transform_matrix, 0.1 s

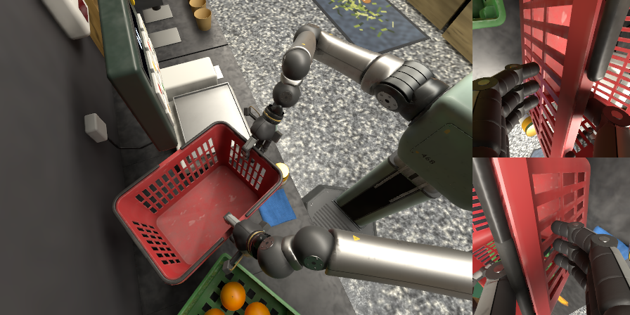R 482 -409 1166, 62 7 -78, -78 -9 -62, 2, tips 0 -10 144, 23 9 146, 0 9 147, -23 9 146. L 658 -247 1174, 8 -53 -84, 9 -84 54, 30, tips 0 25 145, 23 -22 147, 0 -22 147, -23 -22 147. Camera 707 -141 1865, -24 -37 -90, -80 60 -3
right matrix: 0.114 -0.776 0.620 0.482 -0.993 -0.094 0.066 -0.409 0.007 -0.623 -0.782 1.166; gripper: 0.002; thumb: 0.000 -0.010 0.144; index: 0.023 0.009 0.146; middle: 0.000 0.009 0.147; ring: -0.023 0.009 0.146
left matrix: 0.993 0.088 0.085 0.658 0.120 -0.839 -0.531 -0.247 0.024 0.538 -0.843 1.174; gripper: 0.030; thumb: 0.000 0.025 0.145; index: 0.023 -0.022 0.147; middle: 0.000 -0.022 0.147; ring: -0.023 -0.022 0.147

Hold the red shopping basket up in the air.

right matrix: 0.116 -0.748 0.653 0.482 -0.993 -0.091 0.071 -0.408 0.006 -0.657 -0.754 1.169; gripper: 0.001; thumb: 0.000 0.014 0.130; index: 0.023 -0.006 0.140; middle: 0.000 -0.006 0.140; ring: -0.023 -0.005 0.140
left matrix: 0.992 0.086 0.088 0.658 0.120 -0.838 -0.532 -0.247 0.028 0.539 -0.842 1.169; gripper: 0.021; thumb: 0.000 0.020 0.145; index: 0.023 -0.017 0.147; middle: 0.000 -0.017 0.147; ring: -0.023 -0.017 0.147
